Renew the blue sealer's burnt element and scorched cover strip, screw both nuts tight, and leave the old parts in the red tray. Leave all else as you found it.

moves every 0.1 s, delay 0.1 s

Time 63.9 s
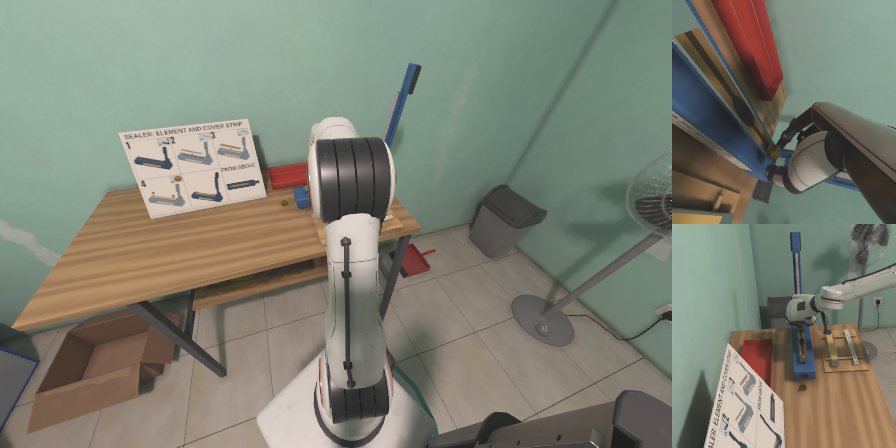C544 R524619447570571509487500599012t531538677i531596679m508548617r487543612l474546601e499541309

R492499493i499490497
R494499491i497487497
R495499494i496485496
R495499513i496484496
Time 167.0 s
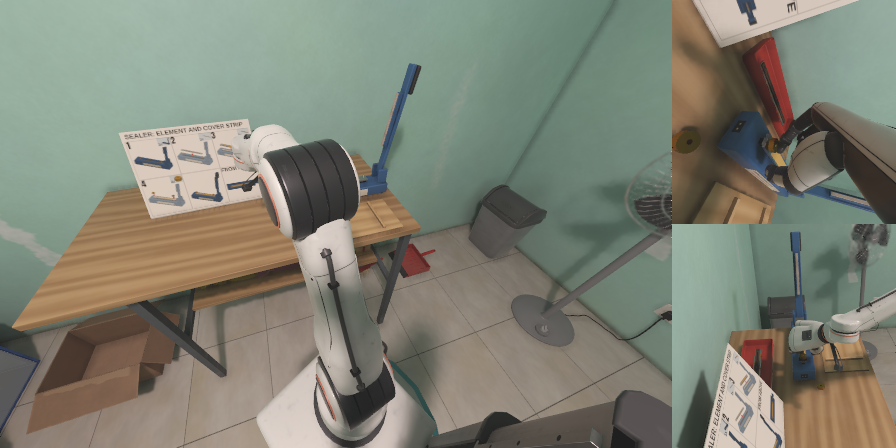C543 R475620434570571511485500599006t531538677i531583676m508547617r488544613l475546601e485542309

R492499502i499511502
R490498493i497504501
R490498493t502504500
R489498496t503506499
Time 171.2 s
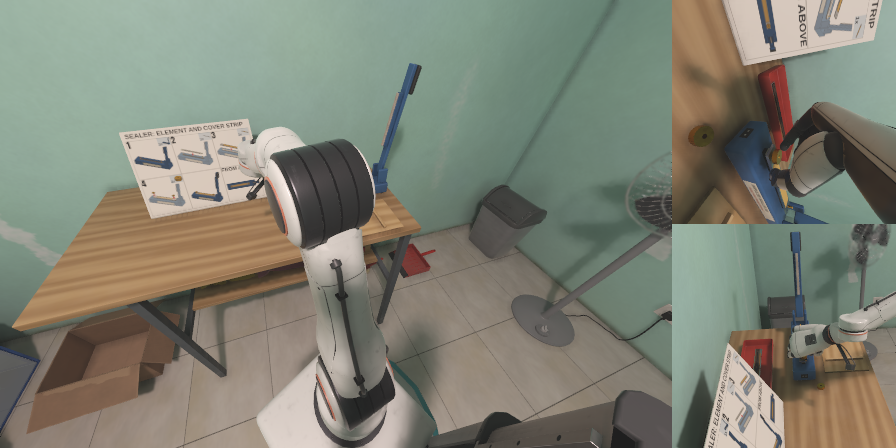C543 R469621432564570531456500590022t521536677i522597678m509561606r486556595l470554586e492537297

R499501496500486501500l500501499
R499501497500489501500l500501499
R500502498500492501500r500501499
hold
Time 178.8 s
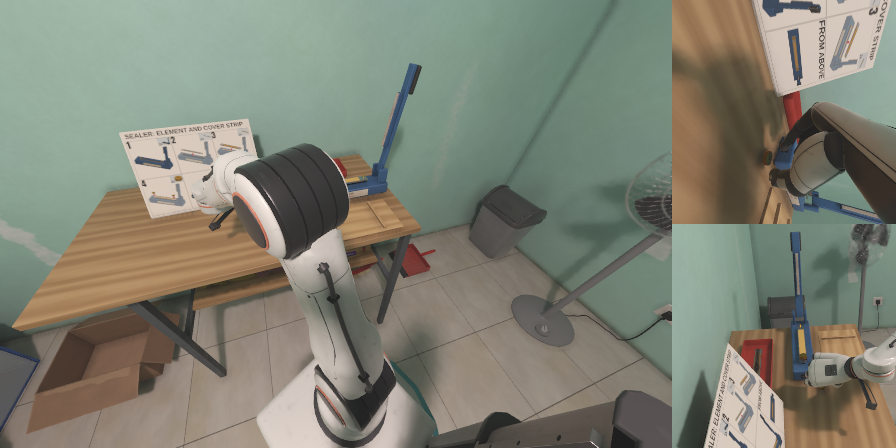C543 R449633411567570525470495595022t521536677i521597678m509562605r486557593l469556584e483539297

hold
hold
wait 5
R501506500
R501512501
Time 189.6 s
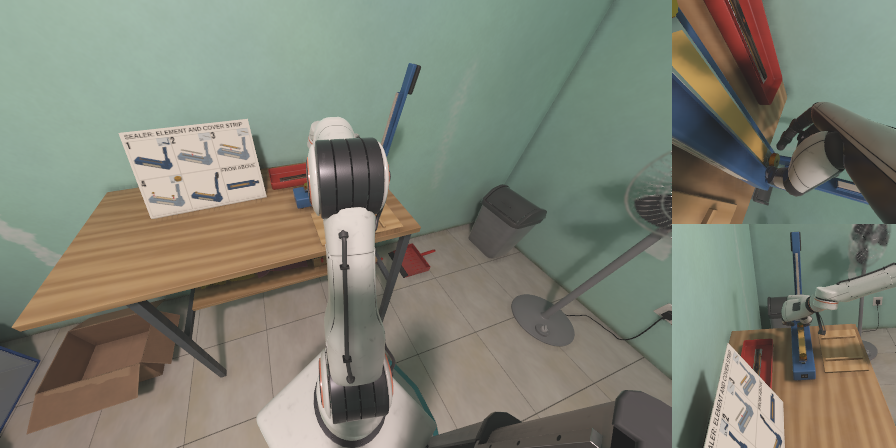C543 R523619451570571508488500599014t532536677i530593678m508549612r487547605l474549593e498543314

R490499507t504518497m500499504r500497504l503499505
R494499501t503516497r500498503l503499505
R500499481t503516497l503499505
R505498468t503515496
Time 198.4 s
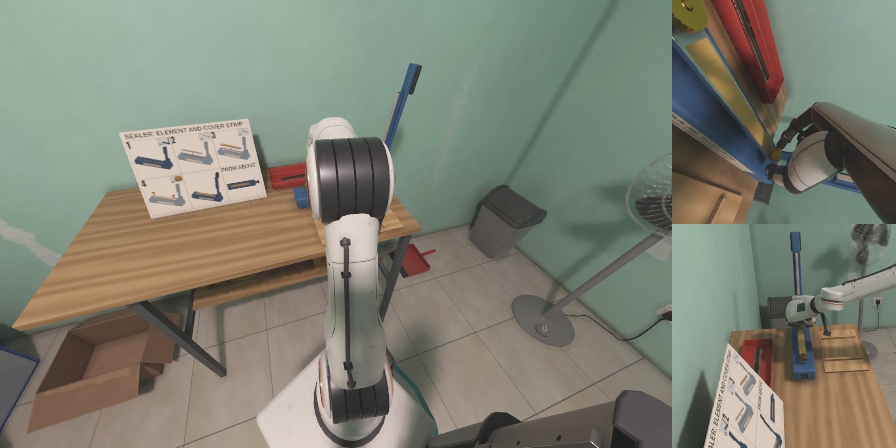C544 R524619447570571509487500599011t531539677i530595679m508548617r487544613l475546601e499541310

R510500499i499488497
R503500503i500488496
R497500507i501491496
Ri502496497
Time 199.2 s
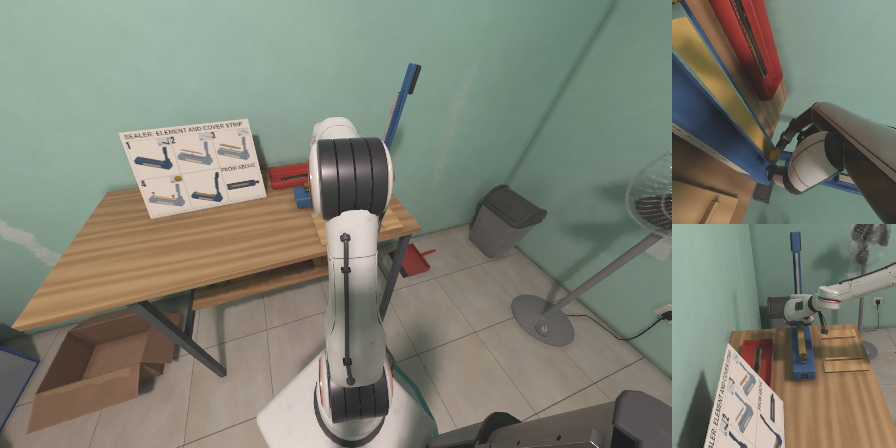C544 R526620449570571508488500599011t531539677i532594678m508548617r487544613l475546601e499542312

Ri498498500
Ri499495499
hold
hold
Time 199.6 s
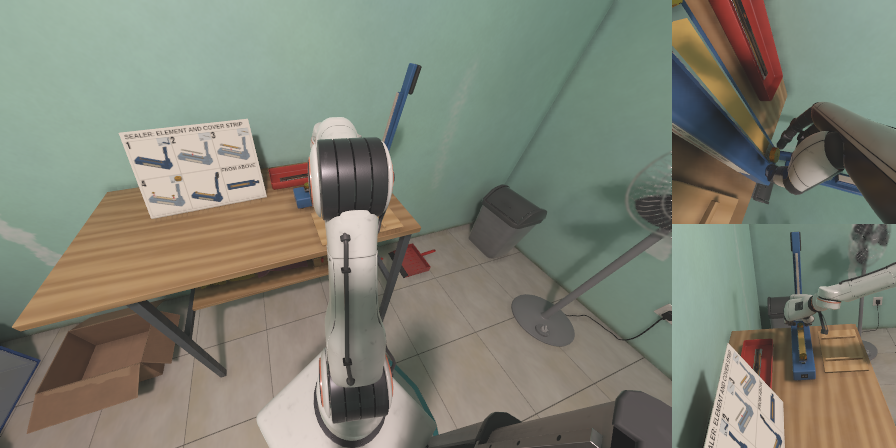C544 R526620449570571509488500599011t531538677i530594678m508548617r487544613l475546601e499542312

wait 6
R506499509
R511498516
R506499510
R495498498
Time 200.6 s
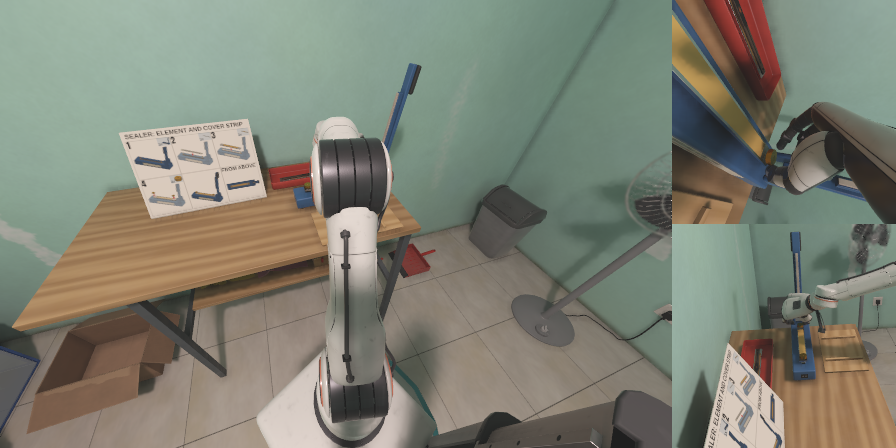C544 R529620454570571508488501599013t530537677i530594678m508548617r487544613l475546601e500543316

R489498493t501503500
R488499494t503505499
R488500496t505507499
R487499498t507509498
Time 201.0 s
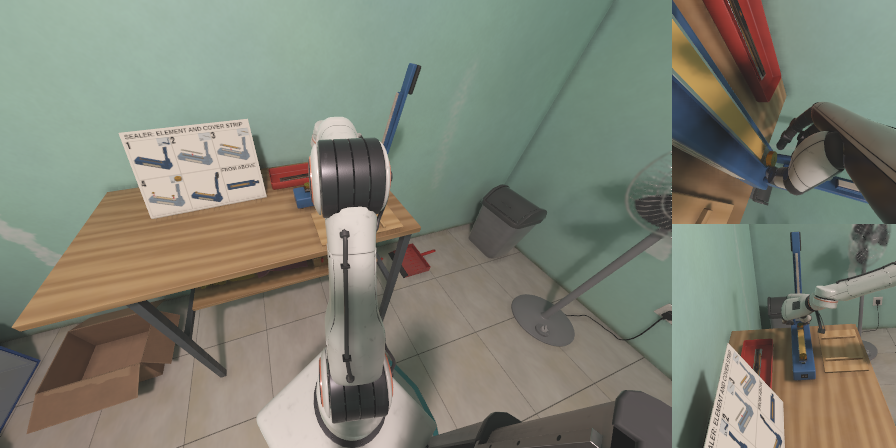C544 R526620452570571509488500599014t529536678i530594678m508548617r487544613l475546601e499543314

R487499501t507512497
R488499504t505516496
R490499507t504518495
R493499505t503518495
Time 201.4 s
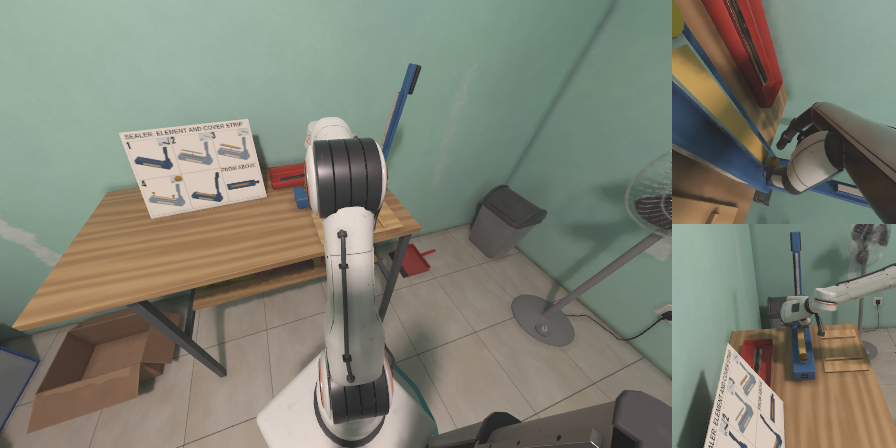C543 R521619452570571508488500599012t535538677i530594678m508548617r487544613l475546601e497543316

R500499486t502517495
R504498468t503518495
R506498475501500500500t502510498
R507499494t496492503
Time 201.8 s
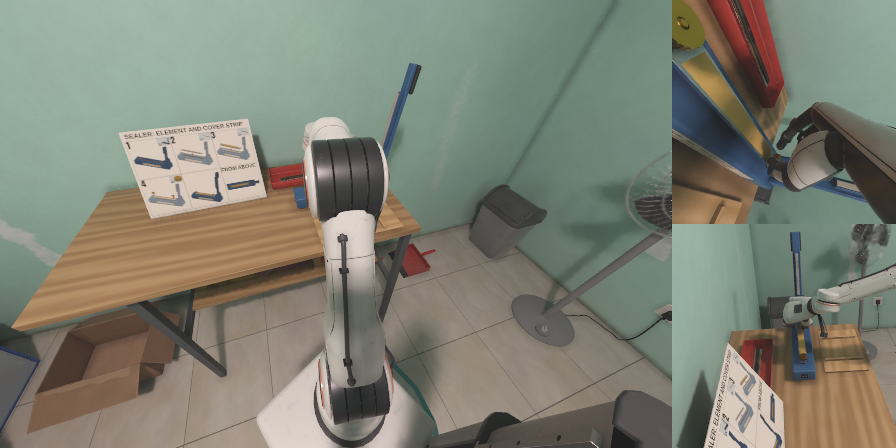C543 R521619445570571509487500599000t537554672i530595678m508548617r487544613l475546601e498540308

R508501504t495486504i499495500
R508500504t495487503i498492500
R509499502i497490500
R511500500i498489498
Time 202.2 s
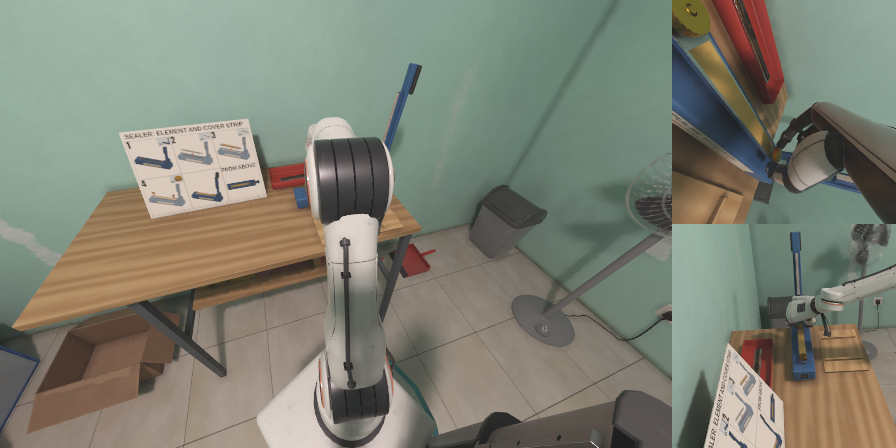C544 R524619447570571509487500599010t531540676i530595679m508548617r487544613l475546601e499541310

R512500498i499488496
R511500497i501492497
R511499494i502495497
R509499495i503498498
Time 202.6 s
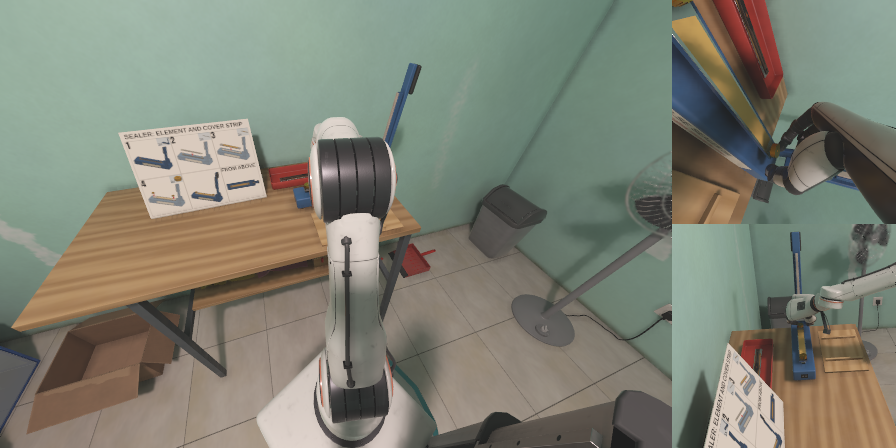C544 R528619447570571509488500599009t531539677i529591678m508548617r487544613l475546601e500540309

R505499511i503499498
R500500526i502501500
R495501519i500504502
R491500502i498503502
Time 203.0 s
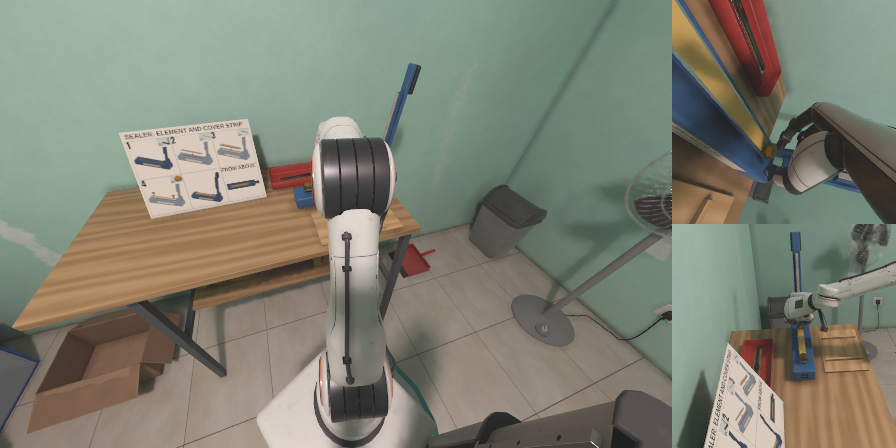C544 R530620453570571508488501599010t531539677i532591676m508548617r487544613l475546601e500543316

R489497493
R488498493t503502500
R488499496t505504500
R488499498t507507499
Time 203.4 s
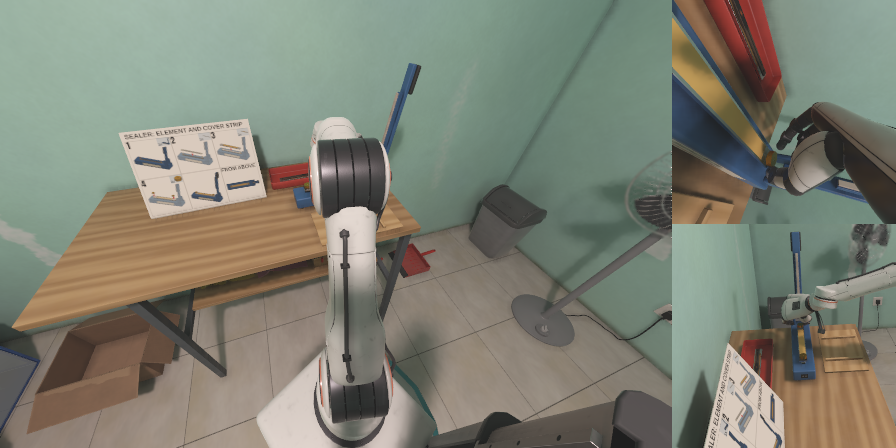C544 R525620452570571508488500599014t529535678i530593678m508548617r487544613l475546601e498543314

R488499501t508511498
R489499504t507515497
R490499506t504518495
R492500504t502520494
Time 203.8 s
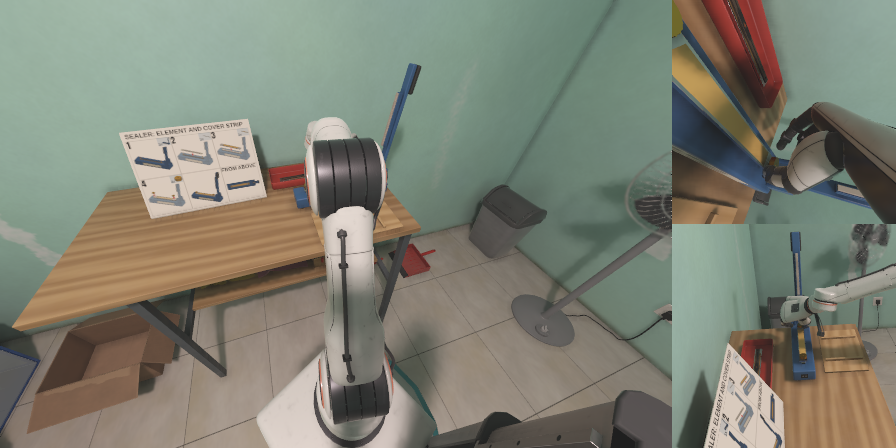C543 R521619453570571508488501599013t535536678i530593678m508548617r487544613l475546601e497543316

R500501485t500519494
R505499468t501520494
R507498476t501511497
R507499494t497492503
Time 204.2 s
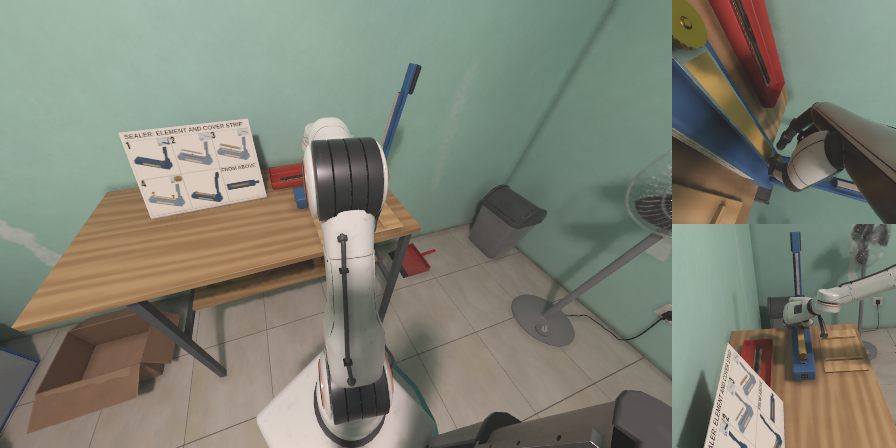C543 R521619445570570509487500599000t535555672i530595678m508548617r487544613l475546601e498540308

R508500503t496485505i499495499
R509499504t496486504i498492499
R509499502t498492502i498490498
R510500500i498489498
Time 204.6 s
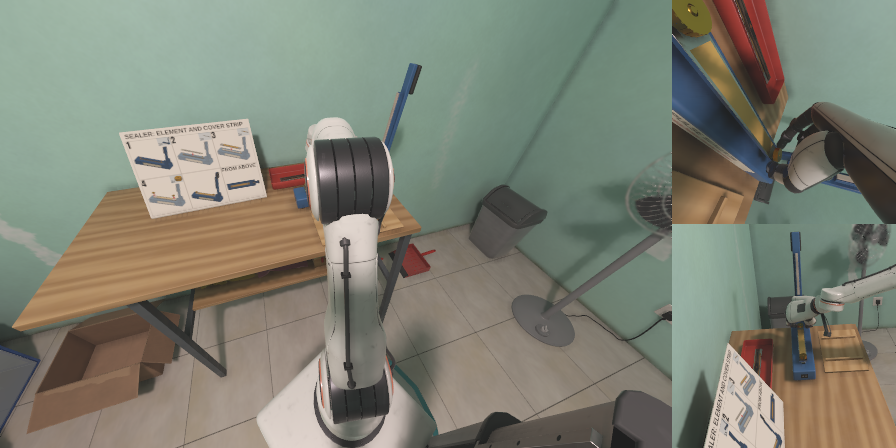C544 R524619447570571509487500599009t531541677i530595679m508548617r487544613l475546601e499541310

R512499498i499489497
R511499498t500499500i500488497
R504499502i501489497
R497500507i502492497
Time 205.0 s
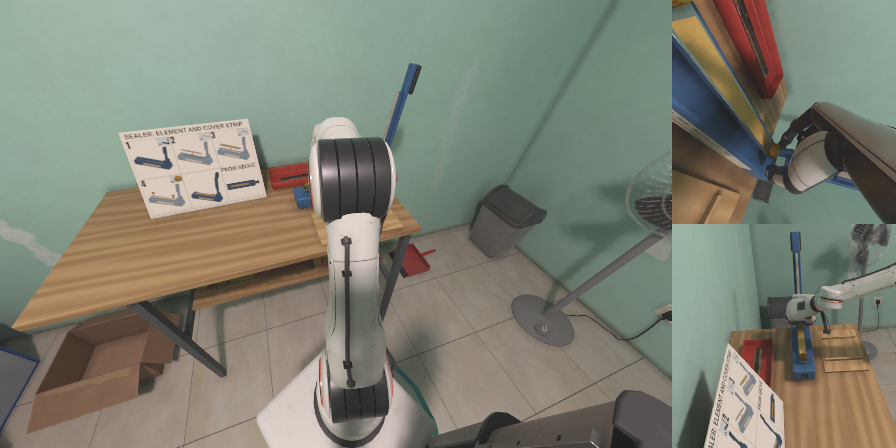C544 R527619448570571509488500599009t531539677i529590678m508548617r487544613l475546601e500541311

R496500505i503498498
Ri503506501
Ri501513503
Ri499510503
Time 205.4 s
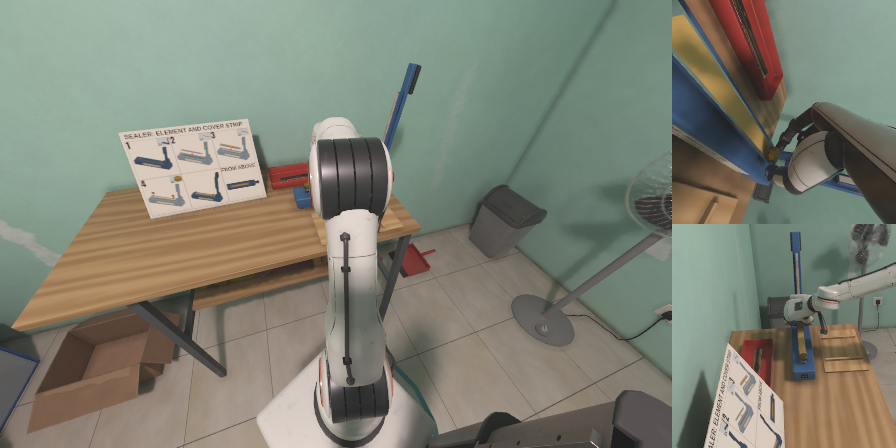C544 R526620450570571508488500599009t531538677i532590677m508548617r487544613l475546601e499542312

R501499501i498502501
R507499508i498497500
R511499514
R505500508i500498499
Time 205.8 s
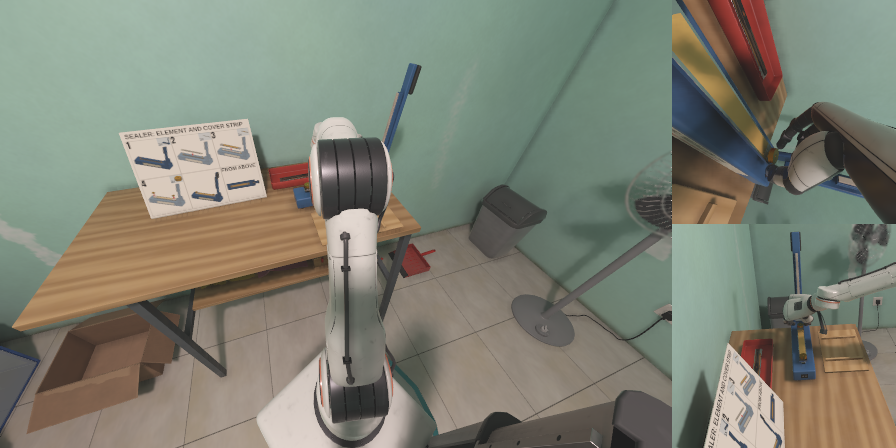C544 R528620452570571508488500599012t531538677i530595678m508548617r487544613l475546601e500543315

R494499498t500501500
R489498493t501502500
R488499494t503504499
R488499496t505506499
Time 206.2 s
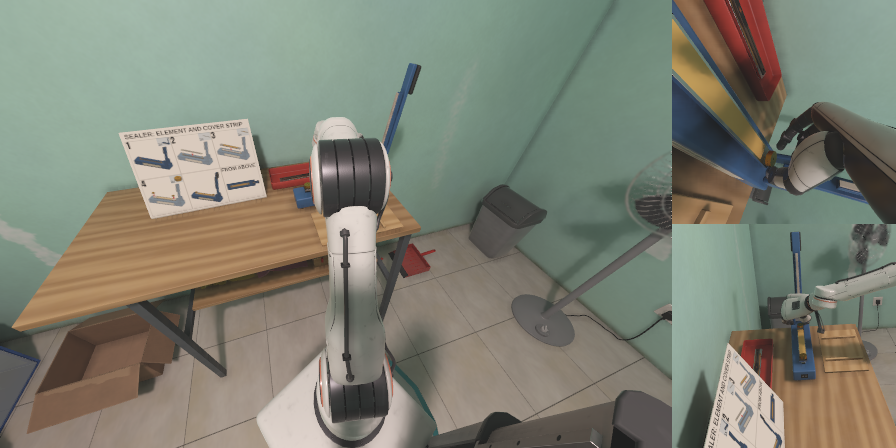C544 R527620452570571508488500599013t529536678i530593678m508548617r487544613l475546601e499543315

R488499498t506509498
R488498501t507512497
R488499504t505515496
R490499507t504518496
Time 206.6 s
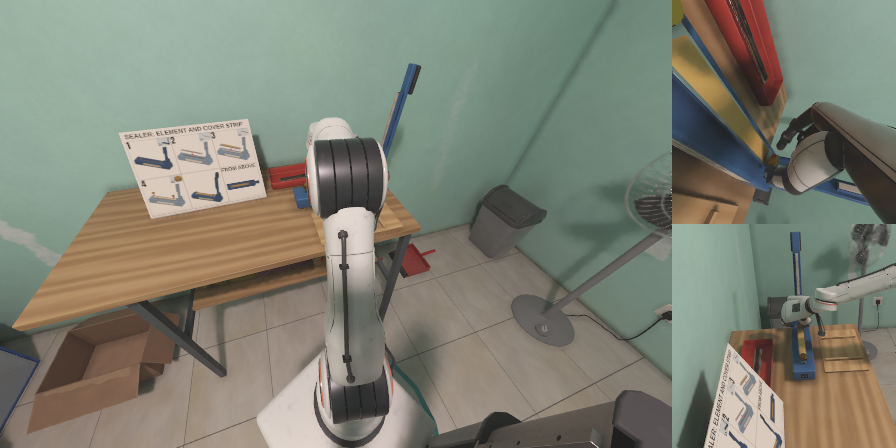C543 R522620452570570508488501599014t534535677i530593678m508548617r487544613l475546601e498543315

R492499505t503519495
R500500486t503518496
R505499468t503519496
R507499475t503510498
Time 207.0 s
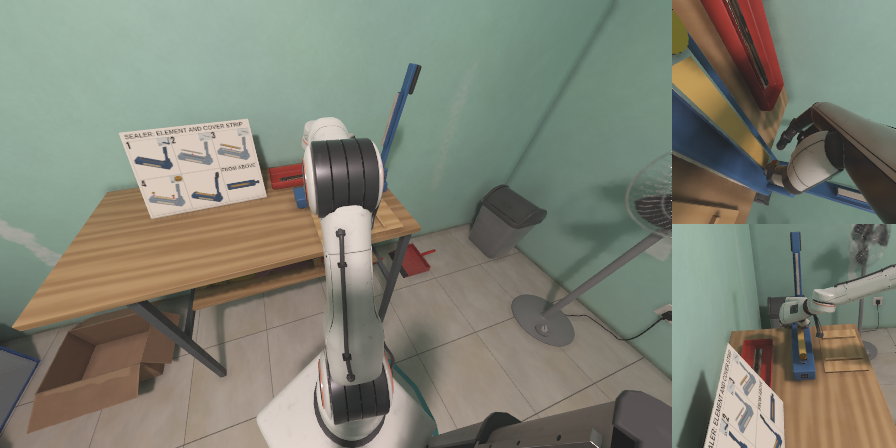C544 R521620449571570508488501599000t535550674i530593678m508548617r487544613l475546601e498541310

R507499494t499491503
R508500504t495486504i499495500
R509500504t495487503i498492500
R510500502t496493501i497490499
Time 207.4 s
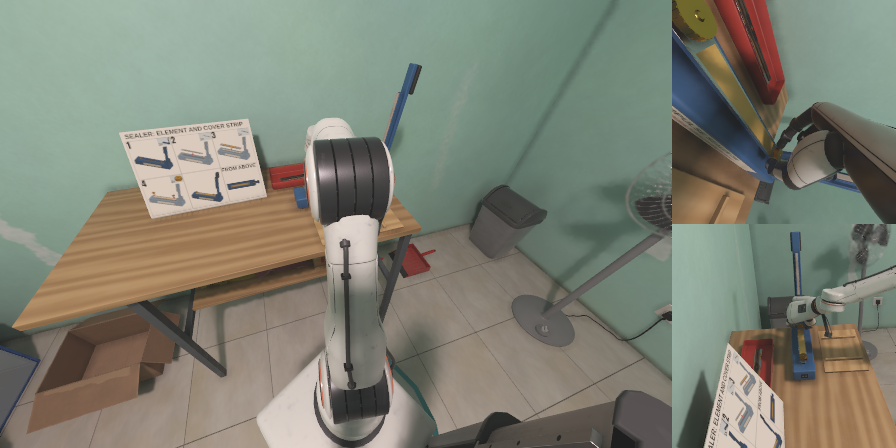C544 R523620446570571509487500599007t533544677i530596679m508548617r487544613l475546601e499540309

R511500500i498488498
R512499499t499498500i499488497
R512499497i501488496
R511500494i502492497
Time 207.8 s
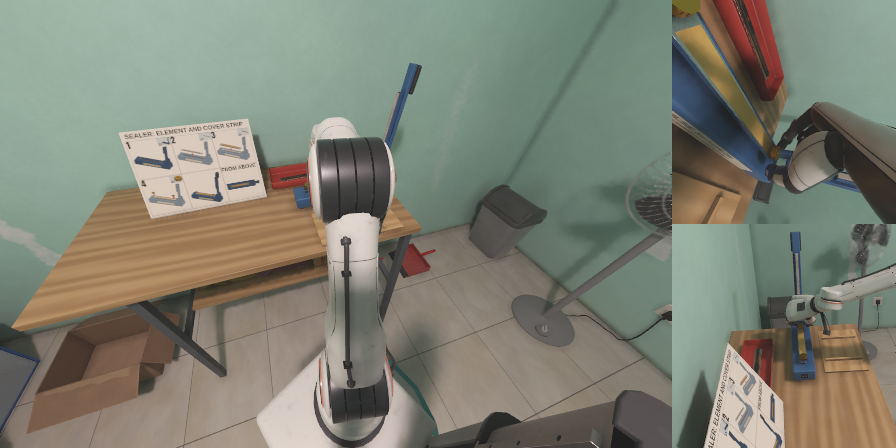C544 R527620447570571509487500599010t531539677i528592679m508548617r487544613l475546601e500541310

R509500496i503495497
R505500511i503498498
R500500525i502502500
R495500519i500506502
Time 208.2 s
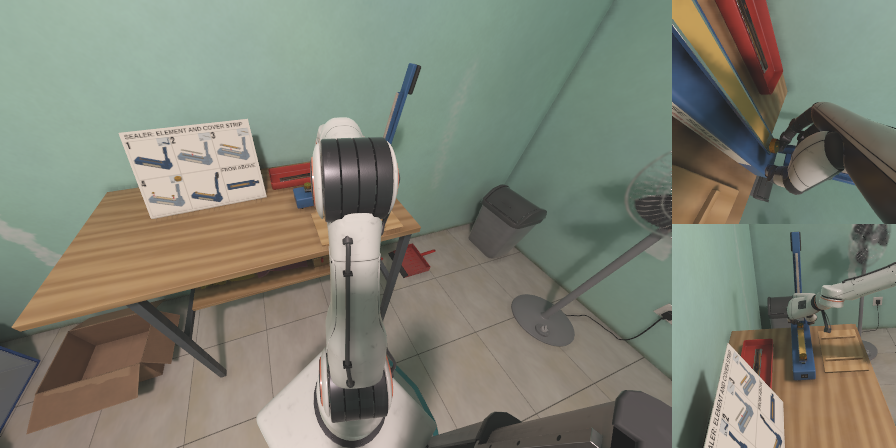C543 R530620450570571508488500599008t531538677i532588676m508548617r487544613l475546601e500543315

R491499502i498504502
R489497493t501501500i498502501
R488498493t503503499
R488499496t504506498
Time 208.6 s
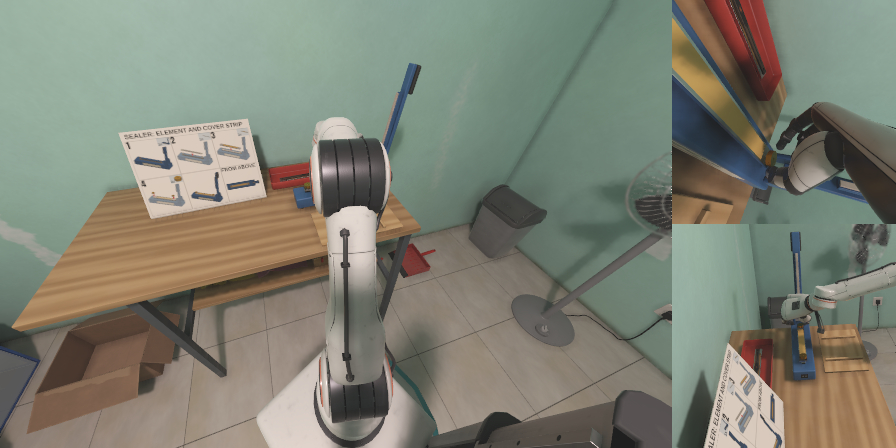C544 R527620452570571508488500599014t529536678i530593678m508548617r487544613l475546601e499543314

R488499499t506508498
R488498502t506511497
R489498504t506515496
R490499506t503519496
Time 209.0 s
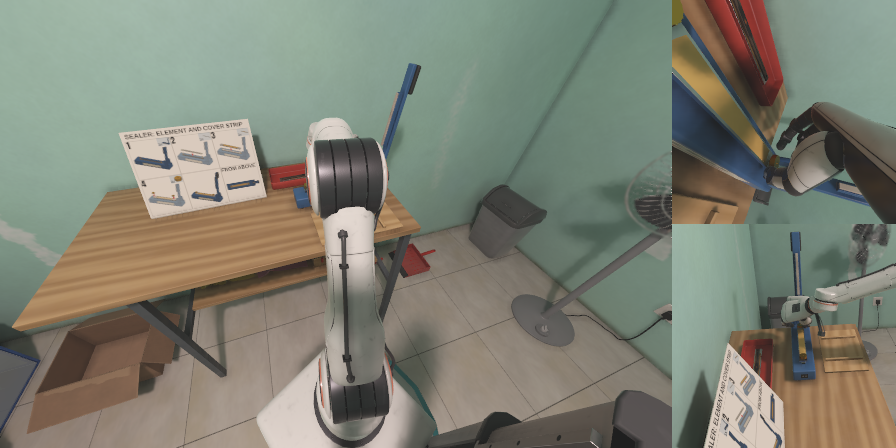C543 R522620452570570508488501599015t533534677i530593678m508548617r487544613l475546601e498543315

R492499504t503522496
R500500485t502521496
R506499469t503522496
R507499476t503511497
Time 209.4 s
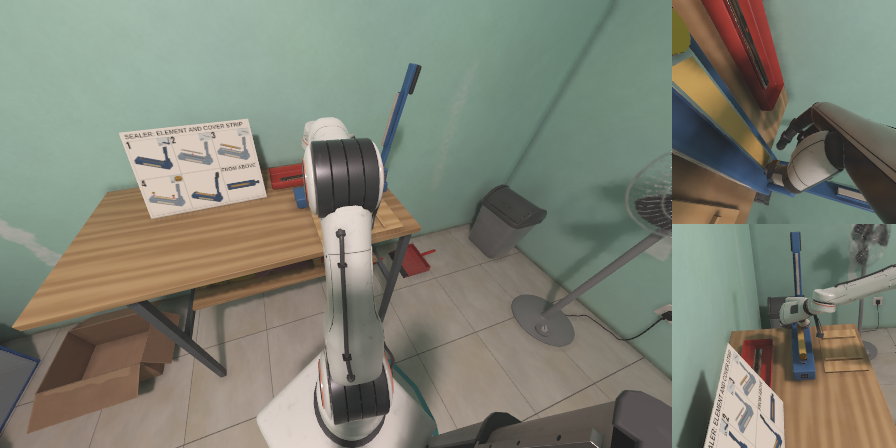C544 R521620447571570509487500599000t535555674i530593678m508548617r487544613l475546601e498541310

R507500494t501489503
R508500503t496483504i499495499
R509500504t495485503i498492499
R511499503i498491499
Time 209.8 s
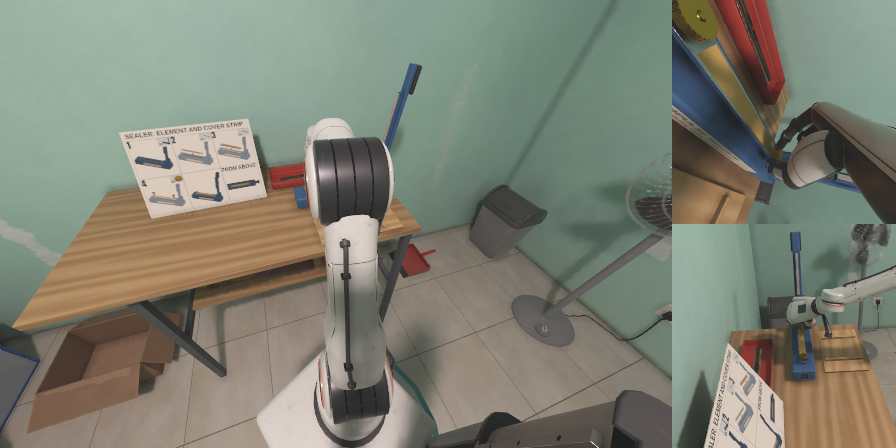C544 R523620446570571509487500599008t533542677i530595678m508548617r487544613l475546601e499540309

R512500501t498497500i498489498
R511500498i499488498
R511500498t499499500i499488497
R504499502i501490496
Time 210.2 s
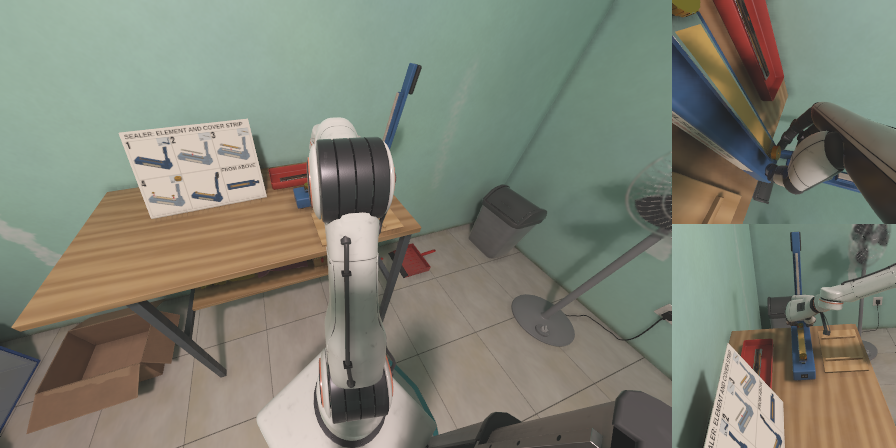C544 R527620447570571509487500599010t531539677i528592679m508548617r487544613l475546601e500541310

R498500507i502494497
R496499505i503499498
Ri503506501
R499498499i502513503
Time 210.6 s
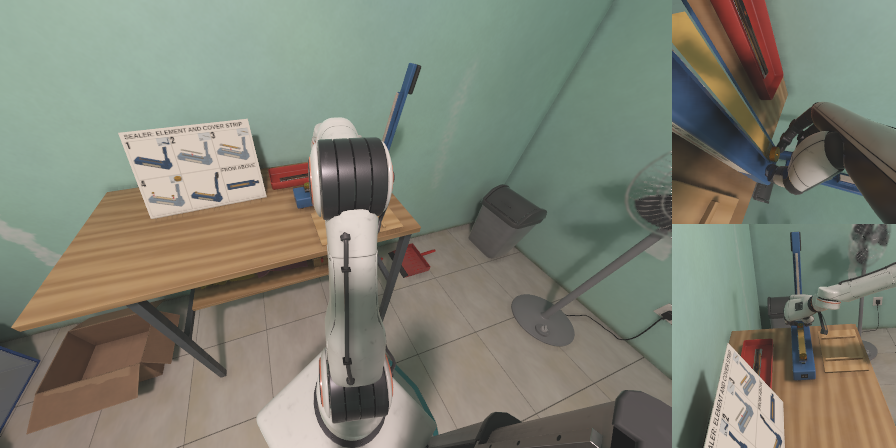C544 R527620449570571508488500599008t531538677i531587675m508548617r487544613l475546601e499542312

Ri499507503
Ri498501501
Ri498497500
R504499504
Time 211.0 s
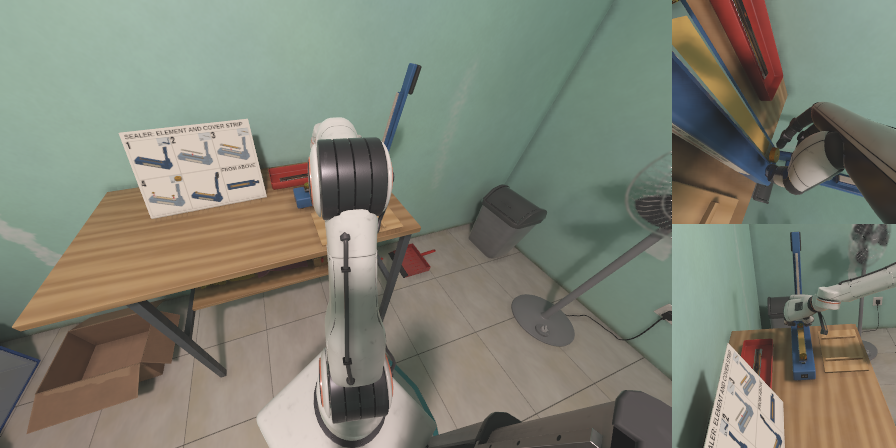C544 R526620450570571508488500599012t531538677i530595678m508548617r487544613l475546601e499542312

R510499513i500499500
R508500512i500499500
R500499502
R491498495t501502500
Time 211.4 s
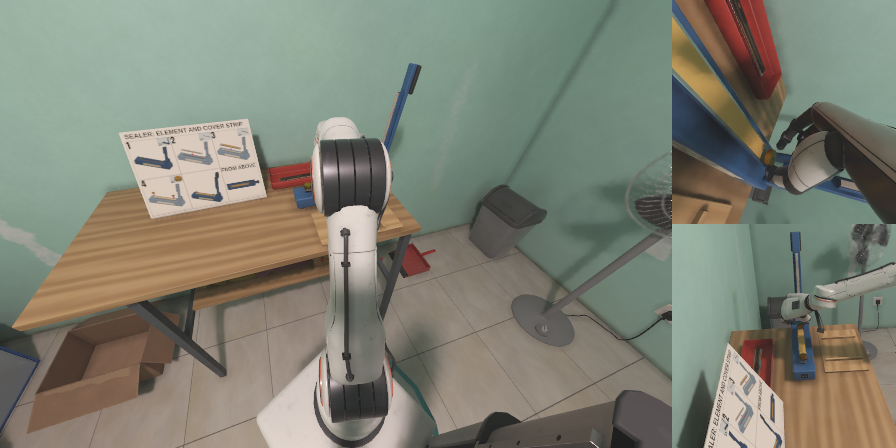C544 R529620453570571508488501599012t530537677i530594678m508548617r487544613l475546601e499543316

R489498493t502503500
R489500495t504505499
R488499497t506507499
R487499500t507510498
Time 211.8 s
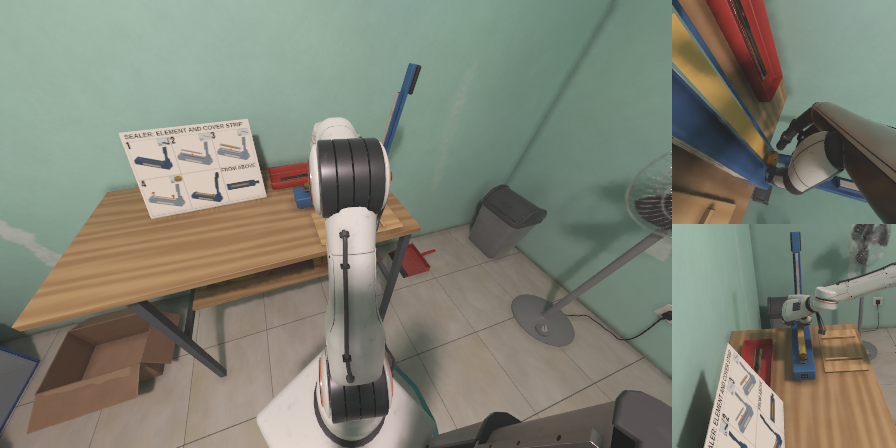C543 R525620452570571508488500599014t530535678i530593678m508548617r487544613l475546601e498543314

R488498503t506513497
R489499506t505516495
R490499508t504519494
R494500496t505522493
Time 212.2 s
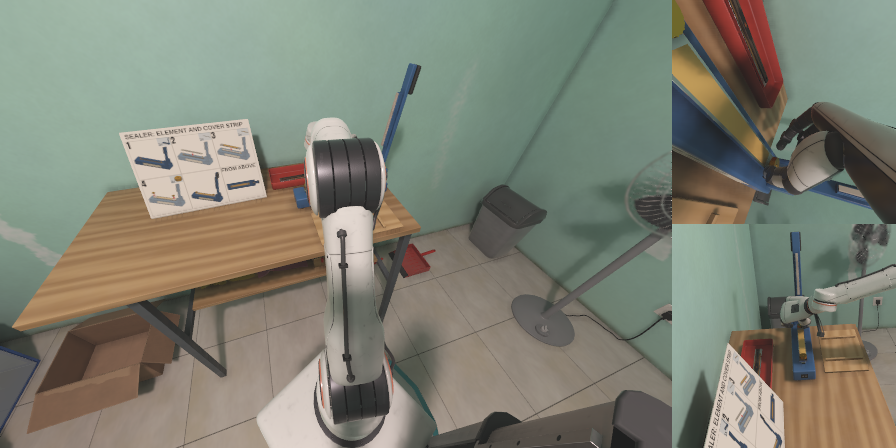C543 R521620453570570508488501599015t533534677i530593678m508548617r487544613l475546601e497544316

R503500474t504523494
R507499470t504520495
R507499485t502503501
R507500500t496486505
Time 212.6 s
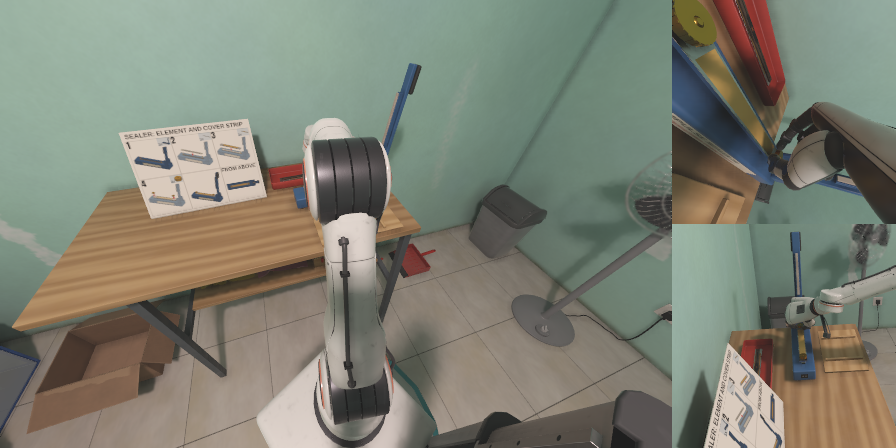C543 R522620445570570510487500599000t537558672i530597679m508548617r487544613l475546601e498540308

R508501504t494483505i499492498
R510500503t495487503i498490497
R511499502t497493501i498489496
R512499500i498488496
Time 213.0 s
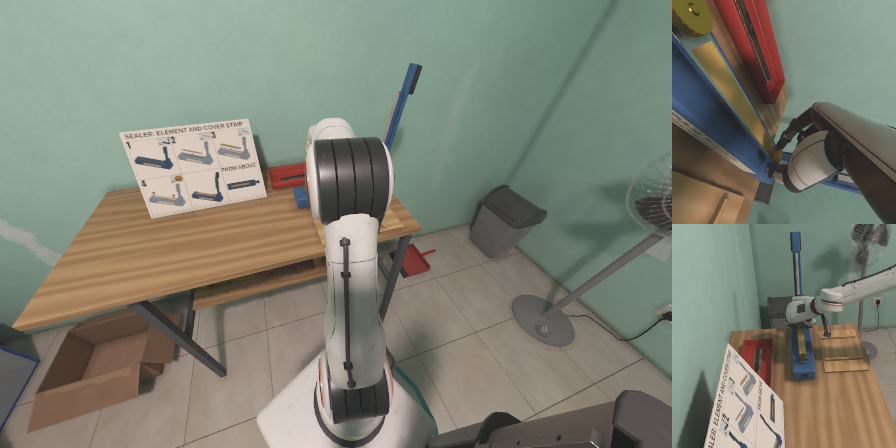C544 R524620447570571509487500599009t531541677i529594678m508548617r487544613l475546601e499541310

R513500497
R513500495i500489498
R512500493i502490499
R505499497i503492500
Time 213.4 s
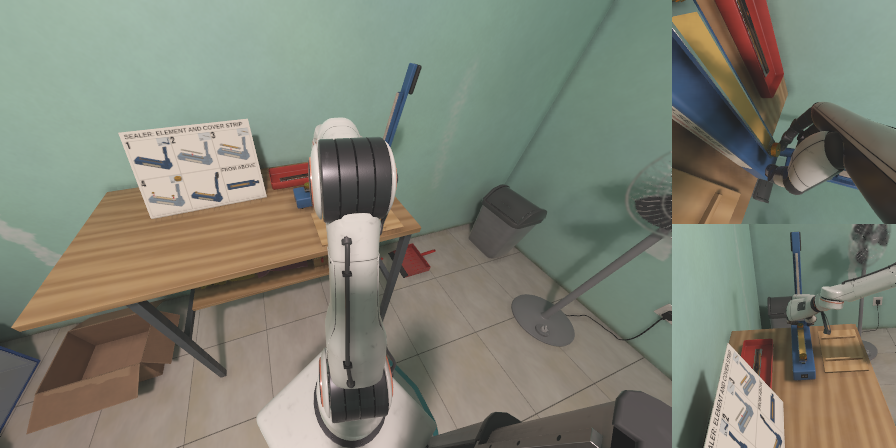C544 R529620447570571509488500599009t531539677i529591677m508548617r487544613l475546601e500540309

R493499507i503495501
R488500510i502499501
Ri500505501
R498500500i497511500
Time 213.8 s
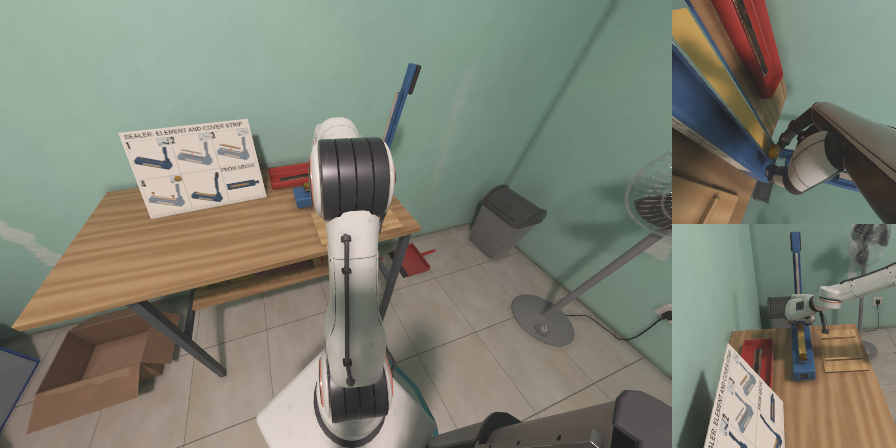C544 R527620449570571508488500599008t531539677i532587678m508548617r487544613l475546601e499542312

Ri495509499
Ri498503499
Ri501498500
Ri502497500
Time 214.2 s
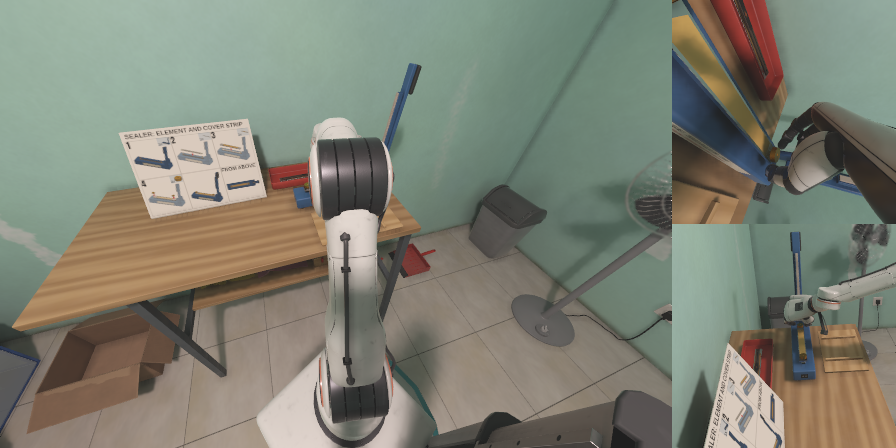C544 R527620450570571508488500599012t531539677i528597678m508548617r487544613l475546601e499542312

Ri501497500
hold
hold
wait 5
R498500498500496500500t491498500i493504500m501514488r499511483l496507487
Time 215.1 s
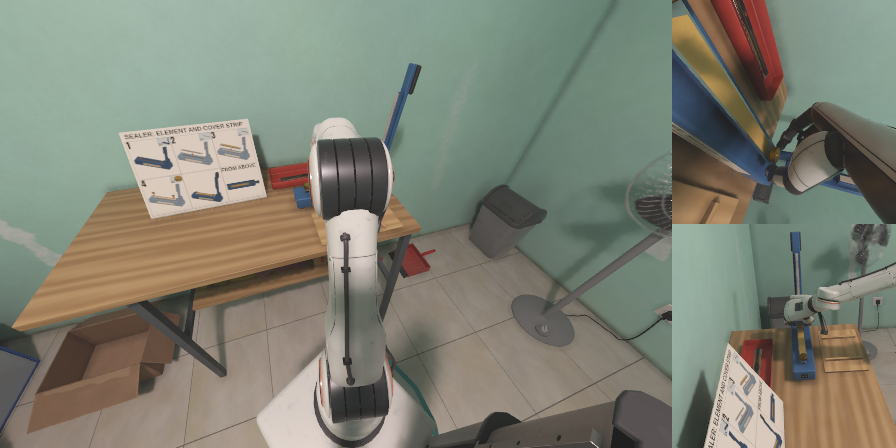C544 R527620450570571508488500599011t531538677i530593678m508548617r487544613l475546601e499542312

R495500498500491500500l497507487
R494500497501489500500m500510493l498505492
R494501496501489500500i497500500l500501499
R496503497500491501500r500501499l500501499
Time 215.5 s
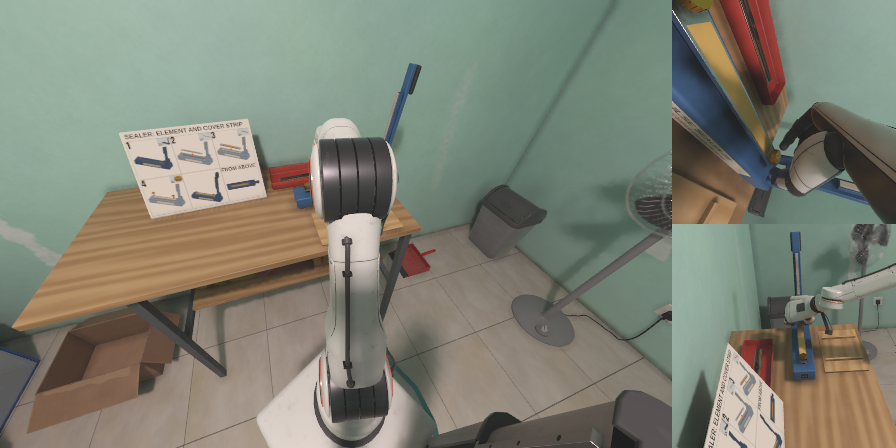C544 R524621449569570519473500596021t522537677i522597678m509562605r486554596l471553588e500540308

R498503498500493501500r500501499l500501499
Rr500501499l500501499
R499499498r499501499l500501499
Rr499501499l500501499
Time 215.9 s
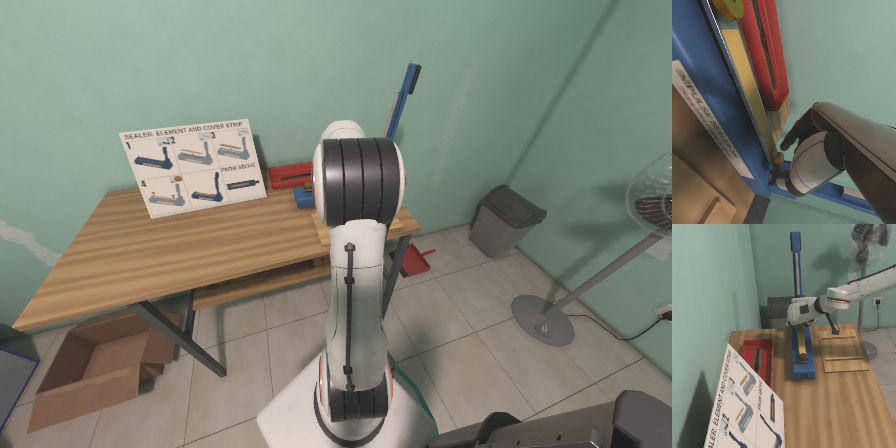C544 R523622449567570523467500594022t522536677i521597678m509562605r486555595l471554587e501539306

Rr500501499l500501499
Rt500504500i500497500r500501499l500501499
Rt500506500i500495500
Ri500495500
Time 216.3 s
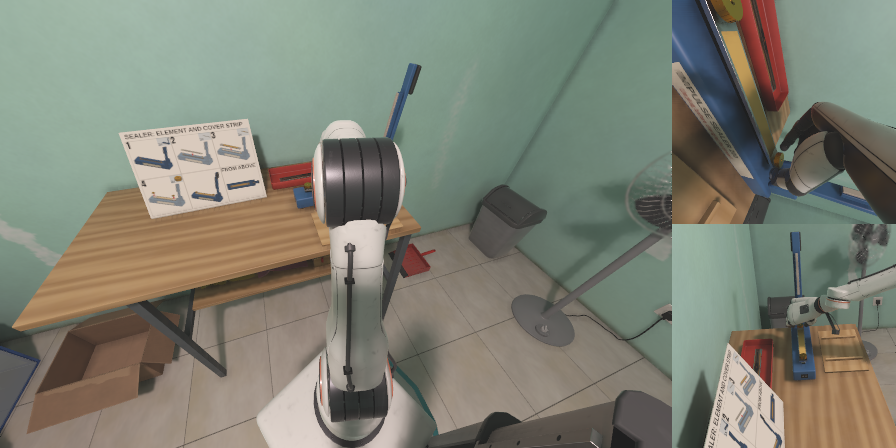C544 R523622449567571523467500595017t522540677i522595678m509562605r486557594l470556585e501539306

Rt500505500i500495500
Rt499500500i500495500
Ri500494500
Ri500494500
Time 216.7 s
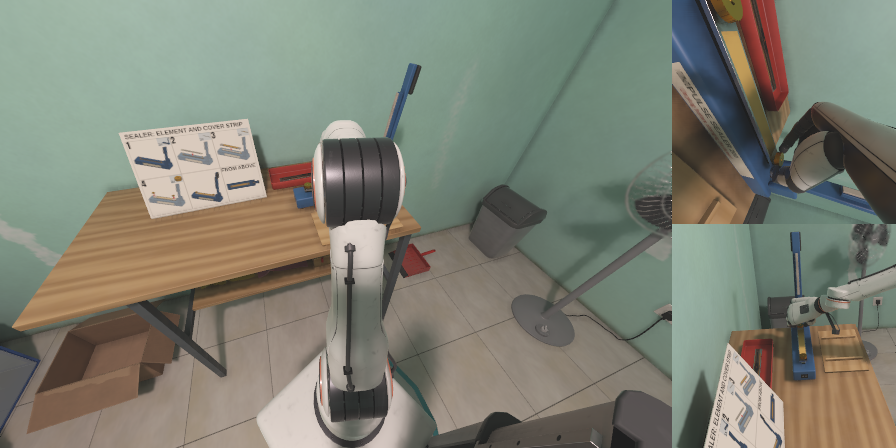C544 R523622449567571523467500595013t521540677i522588678m509562605r486557594l470556585e501539306

Ri501494500
Rt500503499i500498499
Rt501512497i501491497m500500498r500501498l500500498
Rt502521495i503483494m500499495r500500496l501500496
Rt502526492i504477491m500500495r500500496
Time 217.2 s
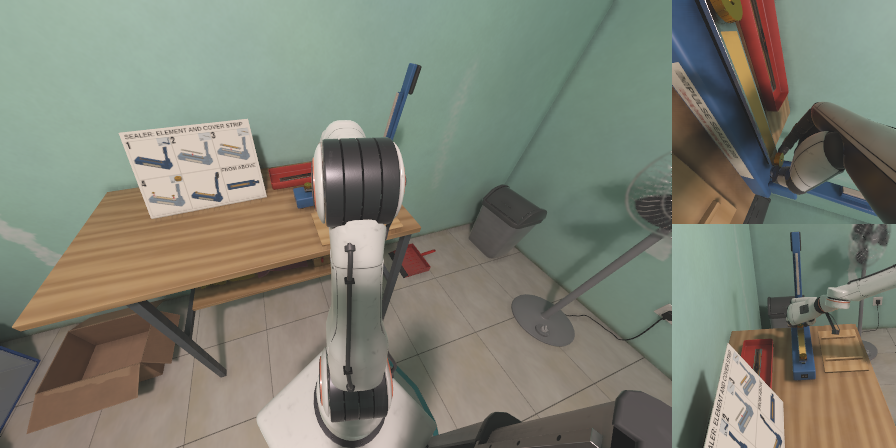C544 R523622449567571523468500595010t522542677i522585678m509562604r486557592l470556584e501539306

Rm500500495r500500496l501501496
Ri504477491m500500496r500500496l501501496
Ri504477492m500500496r500501496
Rm500500496r500501496l500501497
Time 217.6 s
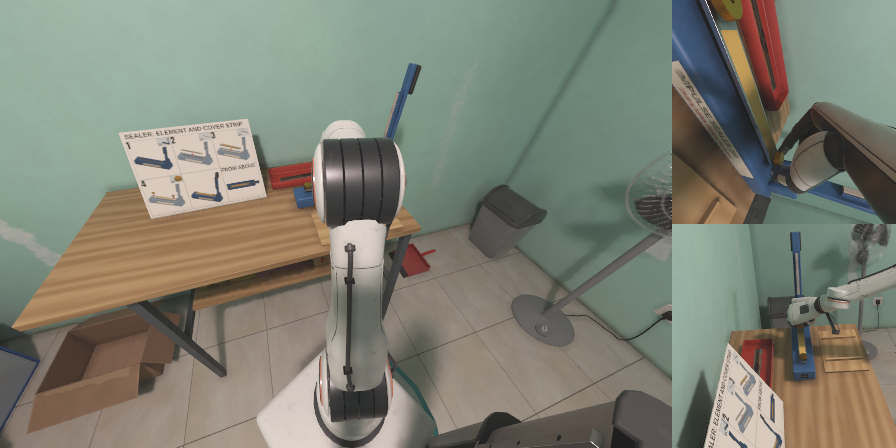C544 R523622449567571523468500595009t522543677i523584678m509562597r486557586l470557578e501539306

Rm500500496r500501496l500501497
R499499500500501500500m500500496r499501496l500501497
R499499501500507500500m500500496l500501497
R499499503500514500500m500501496r499502498
